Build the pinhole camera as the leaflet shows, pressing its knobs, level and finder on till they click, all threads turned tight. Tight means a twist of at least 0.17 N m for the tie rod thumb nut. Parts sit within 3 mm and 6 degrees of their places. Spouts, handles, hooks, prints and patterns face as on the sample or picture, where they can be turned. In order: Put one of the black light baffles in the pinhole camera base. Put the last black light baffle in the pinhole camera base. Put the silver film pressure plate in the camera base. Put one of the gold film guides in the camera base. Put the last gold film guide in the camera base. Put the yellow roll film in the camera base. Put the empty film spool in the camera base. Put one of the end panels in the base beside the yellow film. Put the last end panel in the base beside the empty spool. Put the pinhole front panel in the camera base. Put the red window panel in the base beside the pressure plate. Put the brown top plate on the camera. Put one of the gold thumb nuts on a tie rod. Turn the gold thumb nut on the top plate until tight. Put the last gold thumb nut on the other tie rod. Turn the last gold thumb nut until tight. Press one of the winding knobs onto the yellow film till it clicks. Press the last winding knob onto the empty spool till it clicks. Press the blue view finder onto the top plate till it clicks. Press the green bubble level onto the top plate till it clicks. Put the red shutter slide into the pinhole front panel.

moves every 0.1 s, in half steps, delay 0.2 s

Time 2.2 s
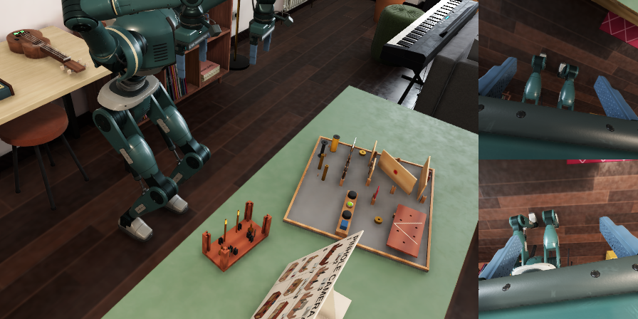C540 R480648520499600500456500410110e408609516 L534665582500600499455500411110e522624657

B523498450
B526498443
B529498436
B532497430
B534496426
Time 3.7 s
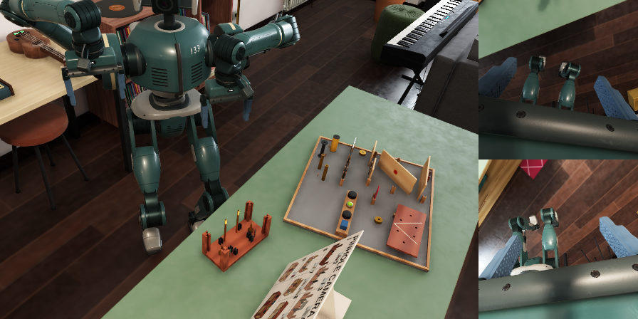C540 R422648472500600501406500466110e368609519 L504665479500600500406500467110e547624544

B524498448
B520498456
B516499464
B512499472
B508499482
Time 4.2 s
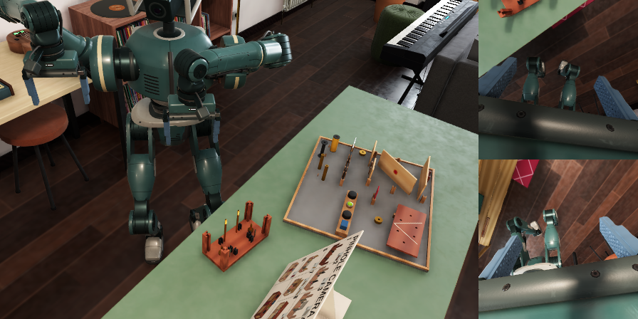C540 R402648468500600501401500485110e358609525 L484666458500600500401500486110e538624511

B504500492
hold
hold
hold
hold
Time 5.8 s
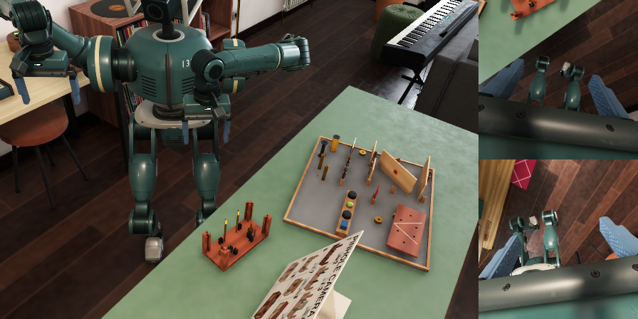C540 R398648467500600501401500490110e356609527 L497667463500600499401499484088e554625511

L590534544500476500500e574532562
L590534544502478501500e569536564
L592534545503478499500e563538566
L592532545501476498500e557542570
L590532544501476498500
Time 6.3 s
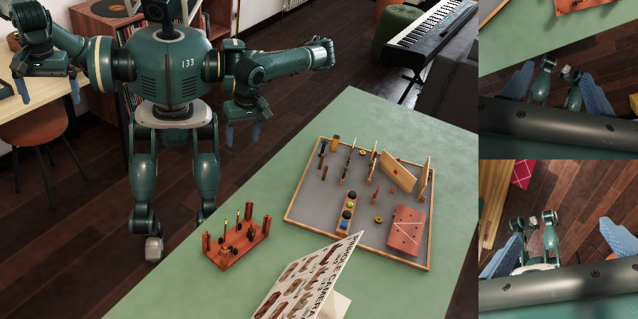C540 R398648467500600501401500490110e356609527 L521677475499600499407499463066e575633528

L590534544502478501500
L592534545502478501500
L592534545501478498500
L590534544501476498500
L590534544501476498500
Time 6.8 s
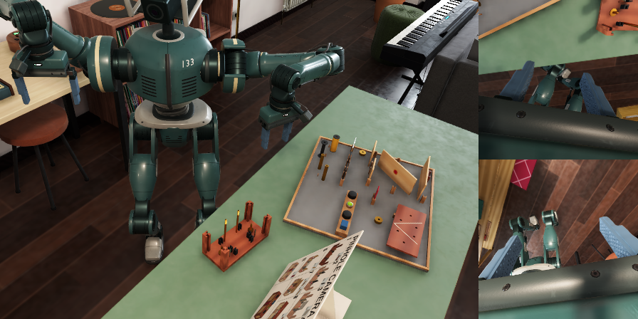C540 R398648467500600501401500490110e356609527 L546686487499600500417499444066e589647548

L590534544501478498500
L590534544500478500500
L592534545502476501500
L592534545503476499500
L590532544501478498500e491552553
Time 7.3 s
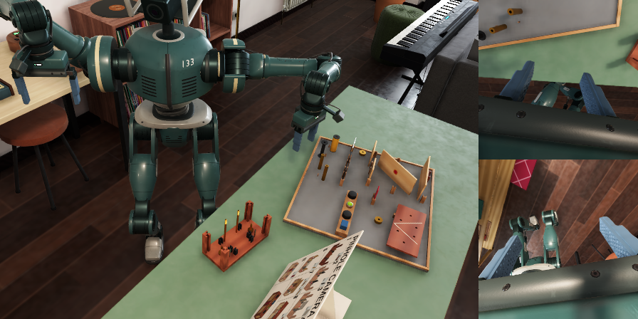C540 R398648467500600501401500490110e356609527 L571695499499600499431499427066e593664568

L590532544501478498500e489544545
L590534544500478500500e489524547
L590538544501478498500e489506547
L588538544501478498500e490496539
L581538539501484498500e492494529
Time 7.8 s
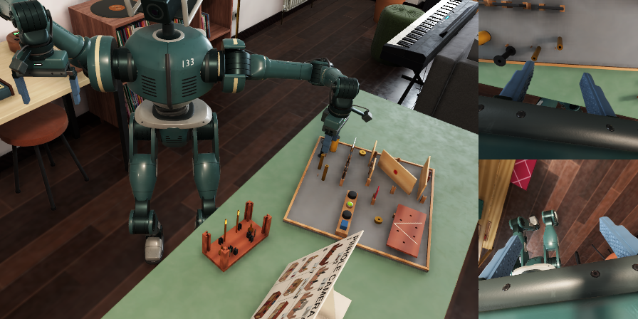C540 R398648467500600501401500490110e356609527 L596704511499600500449499414066e590676582

L570540534501490498500e494494526
L554540527500494500500e495500517
L540536519500496500500
L522530509
L509524504
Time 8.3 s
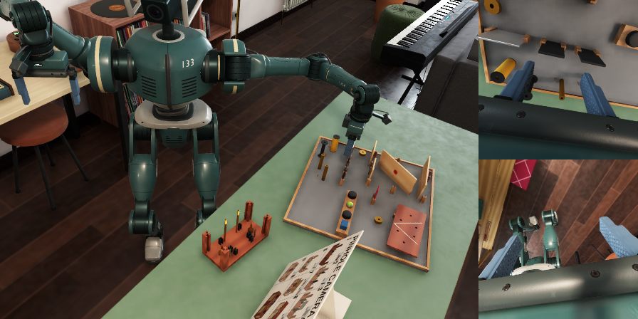C540 R398648467500600501401500490110e356609527 L616715521499600500461500408066e588675590

L502512501
L500504500
hold
hold
L497510501498500499488
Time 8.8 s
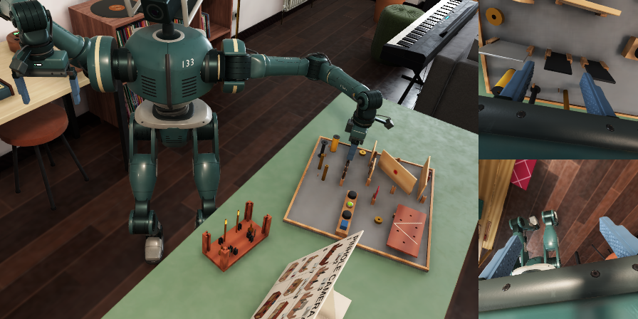C540 R398648467500600501401500490110e356609527 L619720523499600500461500408066e588675591

L497522501
L499532502
L500536500
L500528500
L500516500
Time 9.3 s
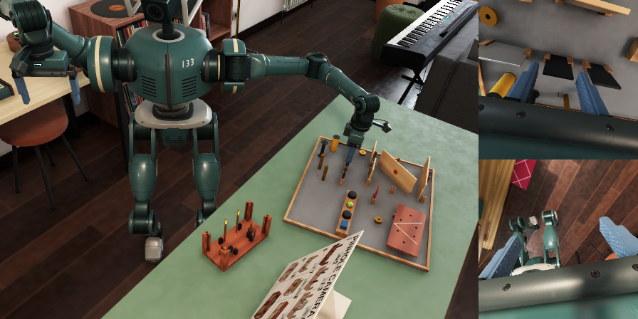C540 R398648467500600501401500490110e356609527 L619725523500600499461499408054e588675592

L500508500
hold
hold
L500500500498500499460
L500500500498500499460
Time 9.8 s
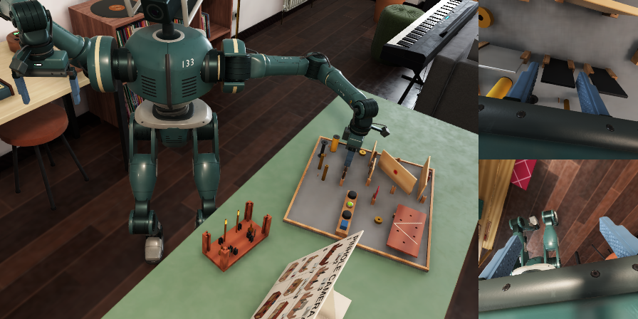C540 R398648467500600501401500490110e356609527 L619729523500600499461499408054e588675592

L500498500500500500460
L500498500500500500460
L500500500500500500490e498510499
L500500500500500500490e499510497
L501500498500500500490e501502498
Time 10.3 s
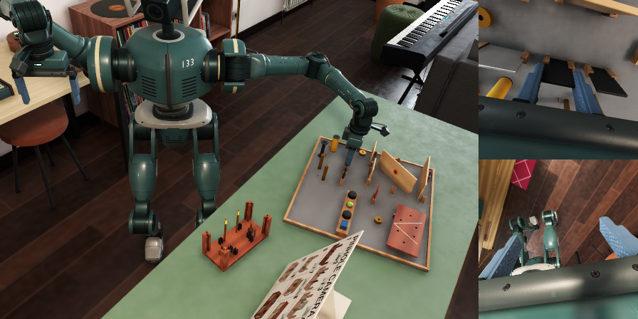C540 R398648467500600501401500490110e356609527 L619729523500600499461499408041e587675592

Le501500498
hold
hold
hold
L500486500
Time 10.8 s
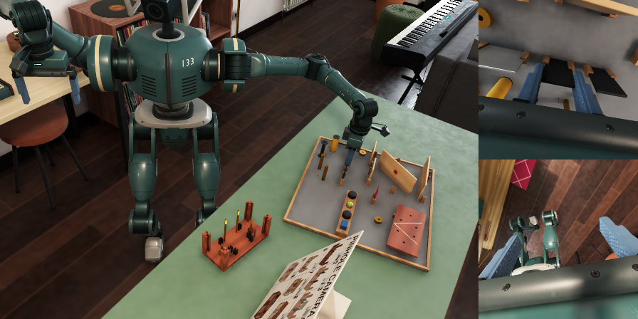C540 R398648467500600501401500490110e356608527 L619729523500600499461499408041e587676592

L500468500
L500442500
L497424497
L481416483500496500500
L460420466502490501500e512492466
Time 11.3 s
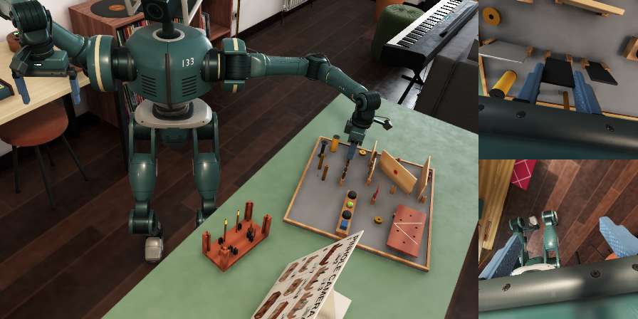C540 R398648467500600501401500490110e356608527 L619720523500600499461499408041e587676592

L439444448502482501500
L423470435500474500500
L417488430500470500500
L415496429500468500500
L415500429500466500500
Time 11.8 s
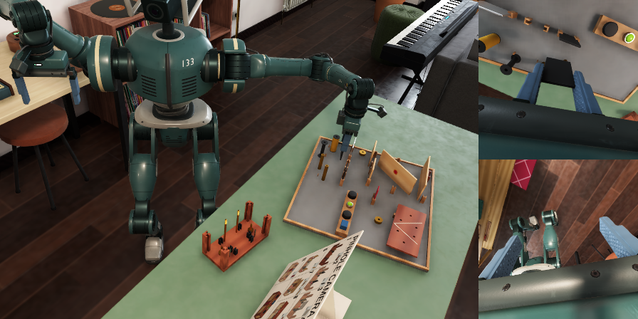C540 R398648467500600501401500490110e356608527 L604704511500600499476499403041e590672583

L415500429499466502500
L415500429499466502500
L415500429498466499500
L415498429498466499500
L415498429499466502500
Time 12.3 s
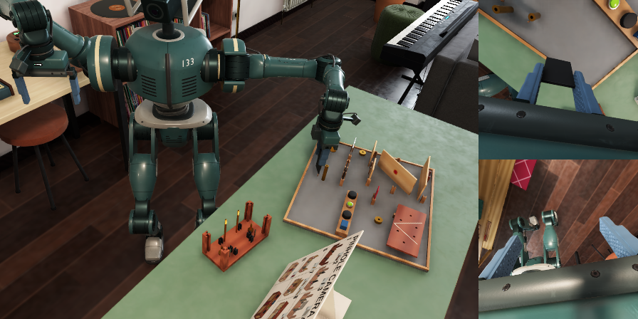C540 R398648467500600501401500490110e356608527 L581704491500600500507500400041e593664567

L415498429499466502500e483470412
L415498429500466500500e475464411
L415498429498466499500
L415500429498466499500
L414500431499466502500
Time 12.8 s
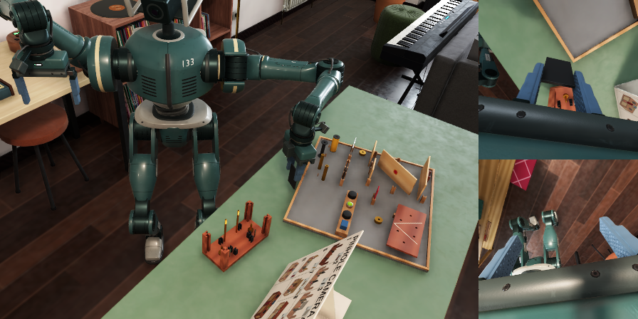C540 R398648467500600501401500490110e356608527 L557704472500600500538500407041e589656543

L415500429499466502500
L415504429498468499500
L418514433498470499500
L429532442498478499500
L446550453500486500500
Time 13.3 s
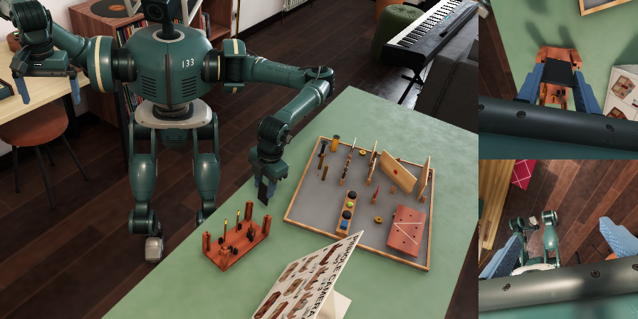C540 R398648467500600501401500490110e356609527 L534705453500600500564500423041e576651519

L470560472
L491558492e493516491
L500544500497500501500
L502528501
L502514501
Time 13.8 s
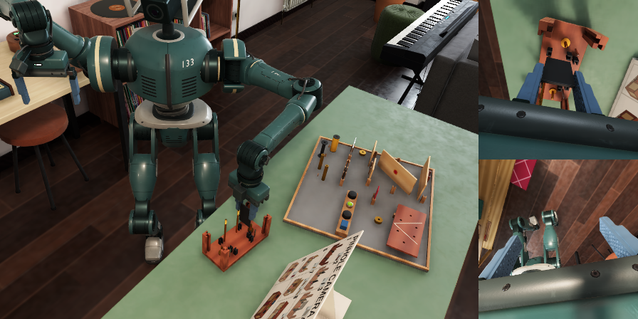C540 R398648467500600501401500490110e356609527 L524718445500600500571500430041e566655507

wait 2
L500500500
L501502498
L502506496501502498500
L501510498
L500512500
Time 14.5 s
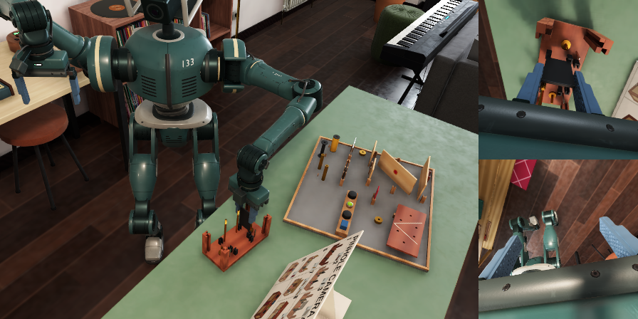C540 R398648467500600501401500490110e356609527 L524721445499600499571500430041e567656507

L502512501
L502512501
L500512500
L500512500
L500510500
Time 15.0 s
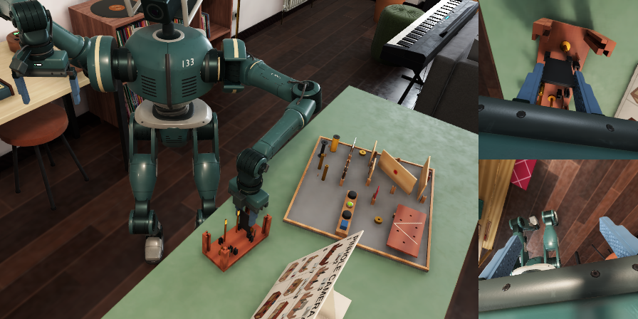C540 R398648467500600501401500490110e356609527 L524724445500600500570500429041e566658507

L500510500
L500512500
L500512500
L500508500
hold
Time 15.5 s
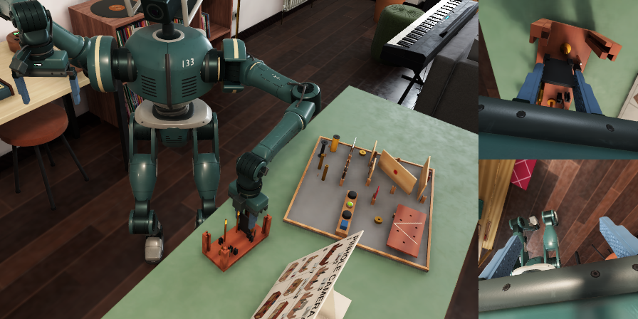C540 R398648467500600501401500490110e356609527 L524727445500600500571500429041e566659506

hold
L500502500500500500510
L500502500500500500508
L500500500
hold
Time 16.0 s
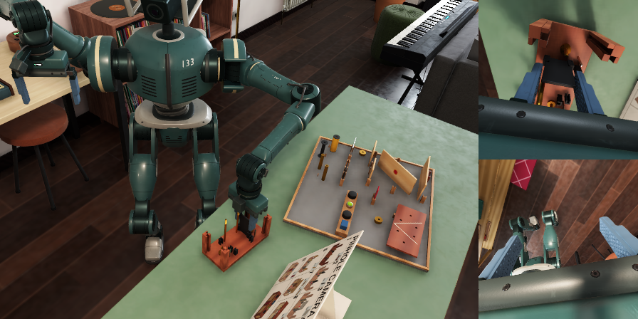C540 R398648467500600501401500490110e356608527 L524728445500600500571500429049e566659506

hold
hold
L500486500
L502472501
L508452508
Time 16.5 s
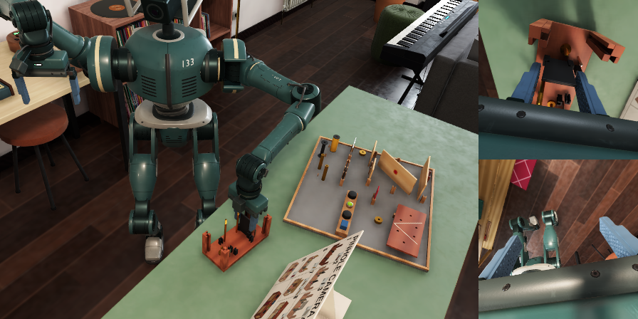C540 R398648467500600501401500490110e356609527 L524728445500600500571500429049e566659506

L522442516502504501500
L549450534500512500500
L571468552500522500517
L584484559500530500500
L584492559502534501500
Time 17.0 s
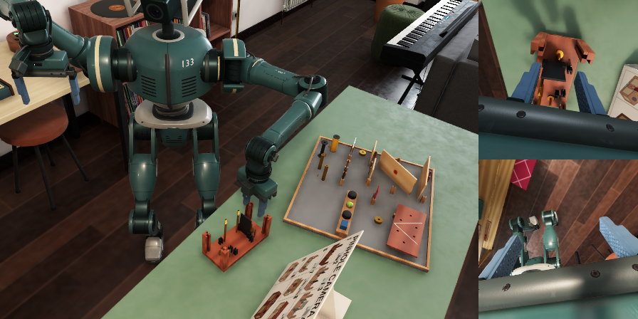C540 R398648467500600501401500490110e356609527 L532716450500600499566499425049e571655512

L582498558502536501500
L582500558500536500500
L582502558500536500500e536506578
L582502558500536500500
L582500558502536501500
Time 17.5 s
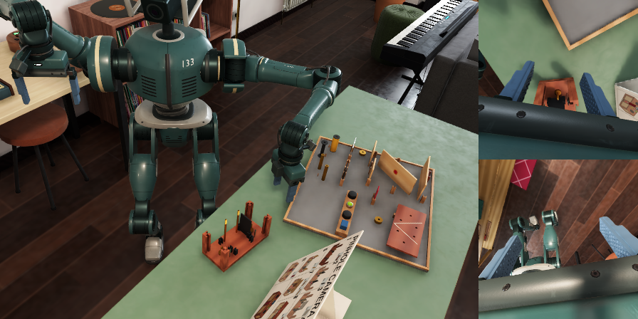C540 R398648467500600501401500490110e356609527 L554714466500600499539499408066e585657533

L584500559502536501500
L582500557500538500500
L582502558501538498500
L582502558501536498500
L582502558500536500500
